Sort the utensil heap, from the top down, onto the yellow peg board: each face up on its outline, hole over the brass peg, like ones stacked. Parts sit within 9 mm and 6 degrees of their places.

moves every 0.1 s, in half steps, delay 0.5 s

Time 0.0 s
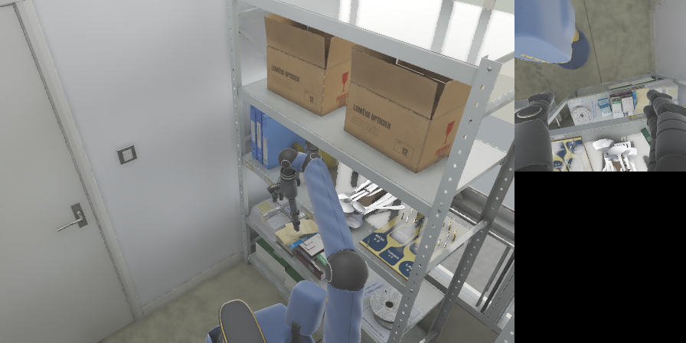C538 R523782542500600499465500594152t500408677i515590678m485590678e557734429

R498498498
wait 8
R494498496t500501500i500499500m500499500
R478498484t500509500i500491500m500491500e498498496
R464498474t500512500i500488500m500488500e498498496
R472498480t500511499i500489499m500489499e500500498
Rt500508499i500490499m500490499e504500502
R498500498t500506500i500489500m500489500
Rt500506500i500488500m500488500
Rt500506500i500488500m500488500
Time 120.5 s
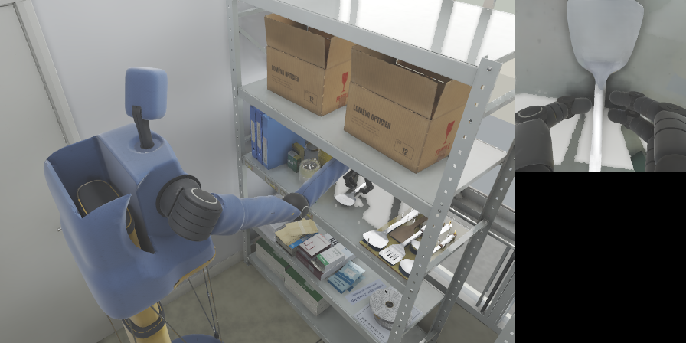C538 R620839639496600499430498571025t500475658i515523660m485523660e529784550

R498498500i500495500m500495500
Rt500503500i500495500m500495500
Rt500502500i500495500m500495500
Rt500503500i500495500m500495500
R496496498t500503500i500495500m500495500
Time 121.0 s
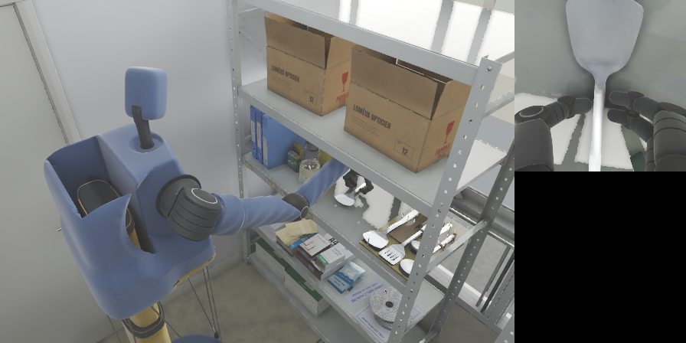C538 R620839639497600499430498571021t500478659i515522660m485521660e529784550

Rt500498500i500495500m500495500
Rt500500499i500501500m500500499
Rt500503498i500499499m500498499
Rm500500499
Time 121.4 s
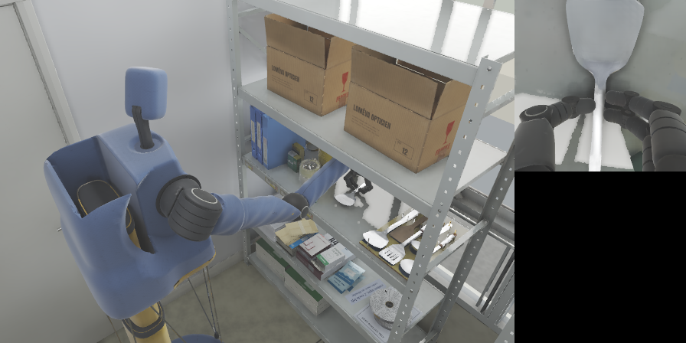C538 R620839640497600499430498571011t500482659i515516660m485515660e529783550

Ri500498499m500498499
Rt500503499
hold
hold
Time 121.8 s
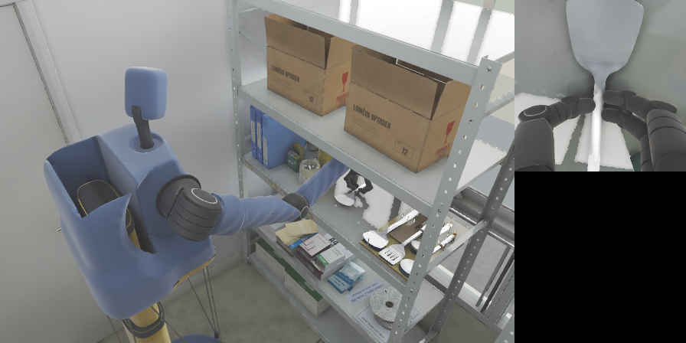C538 R620839639497600499430498571009t500482658i515513660m485513660e529784550

R496494500
R496488500
R496482500
R496474500t500503499i500497499m500497499
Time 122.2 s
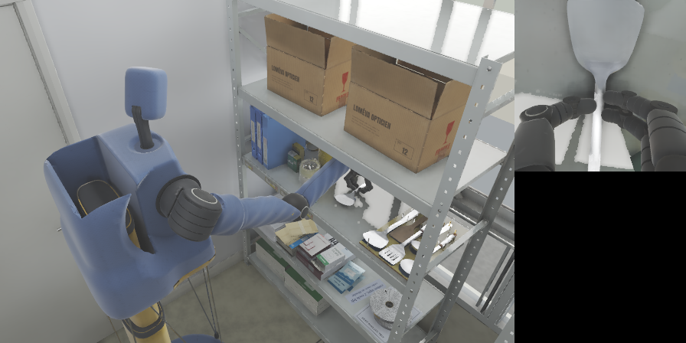C538 R620839639497600499430498571007t500483658i515513660m485513660e529784550

R496470498t500504499
R498470498t500505498i500496498m500496498
R498480500m500495498
R498490500t500506497i500495498
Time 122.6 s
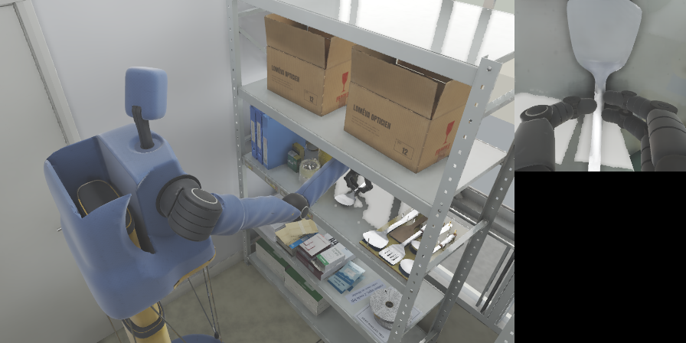C538 R620838639497600499430498571007t500483658i515513660m485513660e529784550

Ri500494497m500494497
Rt500507496
R498496496
R502492484t500508496i500493497m500493496
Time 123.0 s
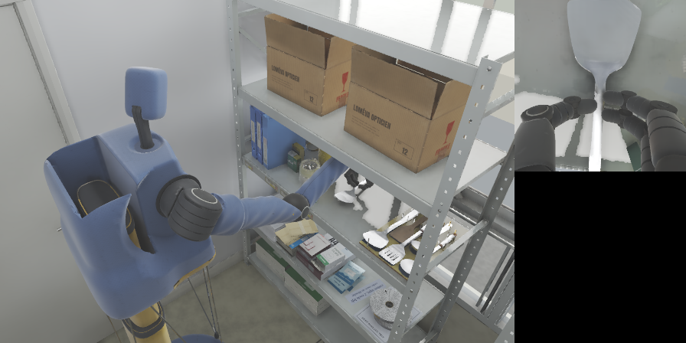C538 R620833639497600500430498571007t500484659i515513660m485513660e530783550

R506490468500502500500
R514488446500504500500t500509495i500492496m500492496
R518484430500504500500
R522484418502504500500
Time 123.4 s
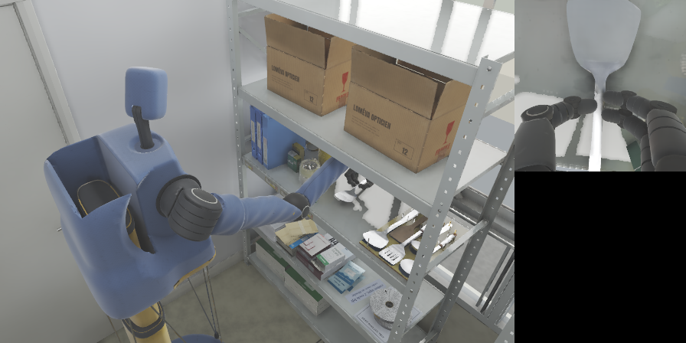C538 R620833639497600499430498571006t500484659i515513660m485513661e530783550

R524484416502506502500
R524486416500506502500
R524484416500506500500
R522488416502506500500e518518450
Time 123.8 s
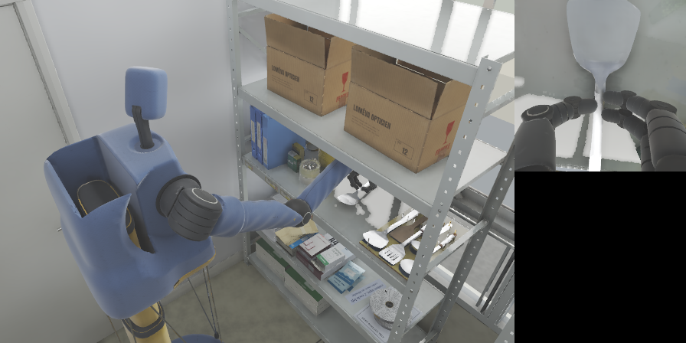C538 R624831628497600500431498573006t500484659i515513660m485513661e532789542

R524486416502506498500
R524488414502506498500m500491495
R524488412502504498500
R522490414502504498500
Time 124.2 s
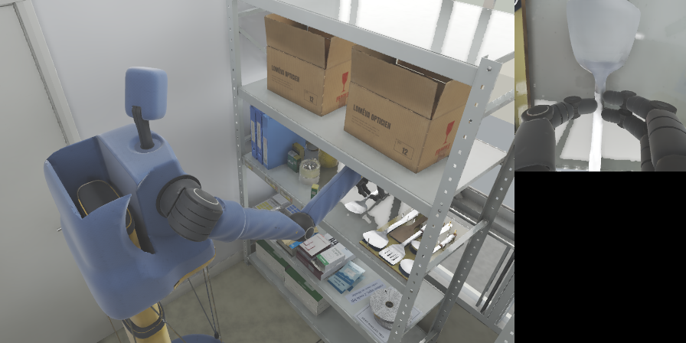C538 R630828610497600502435497576006t500484659i515513660m485513661e534797530

R524490416502504498500
R522492418504504496500
R520496424504502496500
R514496440502502496500e506508468
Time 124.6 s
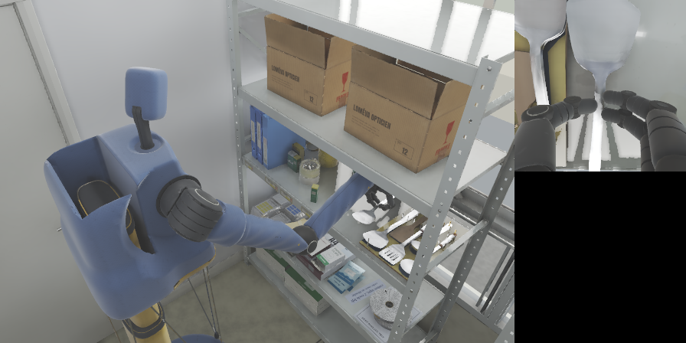C538 R636826591499600505438495578006t500484659i515513660m485513661e536803518

R510496458
R504496478500500498500
R498496496
hold
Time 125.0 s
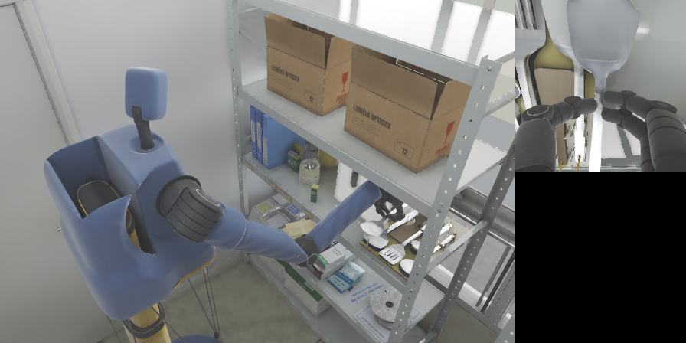C538 R642826573501600509439494579006t500484659i515513660m485513661e536808509

hold
R498502498502500502500
R496506498504500504500
R496506500
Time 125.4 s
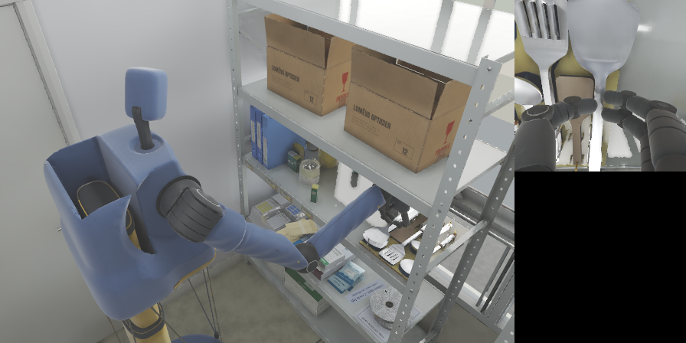C538 R644826567503600509440494580006t500484659i515513660m485513661e536809505

R496504500
R498508500498502504500
R498514500496502506500
R498514500494500508500
